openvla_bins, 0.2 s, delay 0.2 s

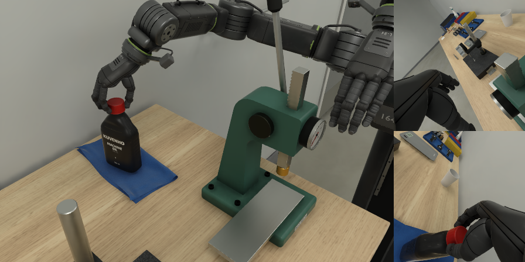R -177 -55 797, -8 77 63, -90 22 -38, 30, tips 12 18 105, 18 58 105, 4 63 105, -11 57 103, -23 57 92. L 232 -35 541, 1 80 60, 66 -45 60, 81, tips 13 10 103, 18 -89 104, 3 -90 105, -11 -90 102, -24 -88 86. Camera 1513, 0 -80 -60

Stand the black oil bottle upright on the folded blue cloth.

128 129 128 128 128 128 49 128 128 128 128 128 128 128 128 128 128 128 128 128 128 128 128 128 128 128 128 128 255 128 128 128 128 128 128 128 128 128 128 128 128 128 128 128
